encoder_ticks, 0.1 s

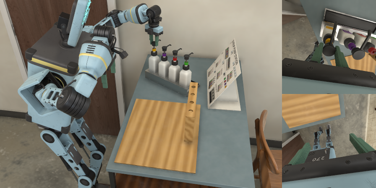R joints 133 41 -68 113 127 -115 85, 318 -181 433, 0 0 -100, 0 -100 0, 110. L joints 111 80 -76 103 -85 108 -97, 398 487 265, 0 0 -100, 86 -50 0, 32. Torso joints 481. Base. Camera 716 -1235 1172, -19 78 -60, 98 21 -4
3560,2512,1269,3331,3498,738,3012,110,3308,2960,1181,3219,1078,3275,949,32,481,0,0,2048

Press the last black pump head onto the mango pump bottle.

3559,2512,1269,3331,3498,738,3012,110,3310,2958,1183,3216,1079,3280,948,0,481,0,0,2048
